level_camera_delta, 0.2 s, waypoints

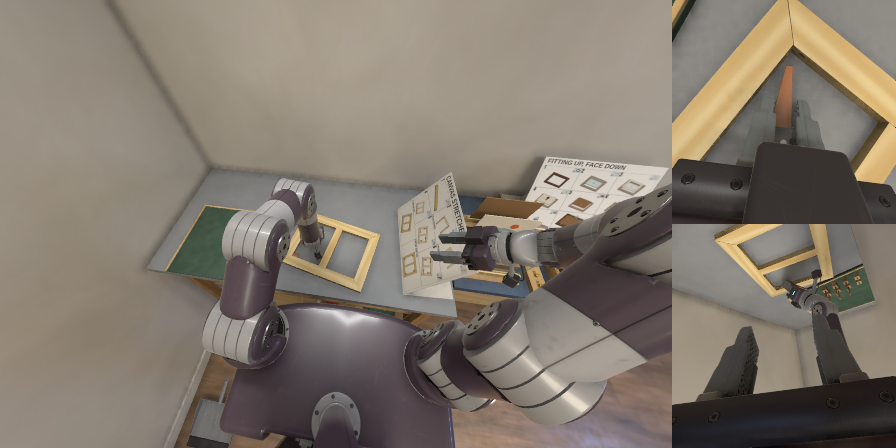R 272 516 275, -58 72 39, -57 -1 -82, 52. L -106 849 534, -9 79 61, 99 1 13, 19. Base. Camera 881, 0 83 56, 100 0 0

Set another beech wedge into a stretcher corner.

R500500500 L501502504499500499481 B500500500
